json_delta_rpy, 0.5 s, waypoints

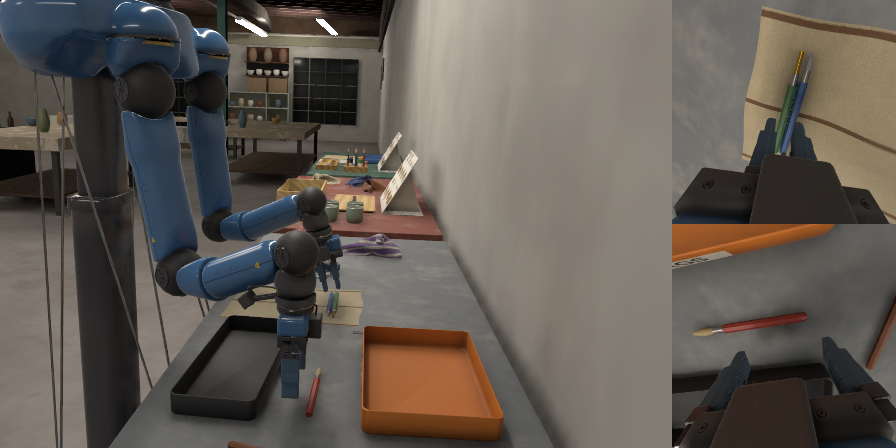R 411 -438 857, 0 0 -100, 0 -100 0, 94. L 445 59 858, 26 0 -97, -97 -5 -26, 22. Base. Camera 517 -1359 1342, -4 97 -22, 100 5 4

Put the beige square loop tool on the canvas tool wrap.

{"right": {"position": {"x": 0.8, "y": -0.6, "z": 0.2}}, "left": {"position": {"x": 30.6, "y": -31.9, "z": 9.6}, "rotation": {"roll": -3.3, "pitch": 0.9, "yaw": 17.0}, "grip": 0.27}, "base": {"forward": 0.1, "left": -0.2, "turn_left": 0.0}}
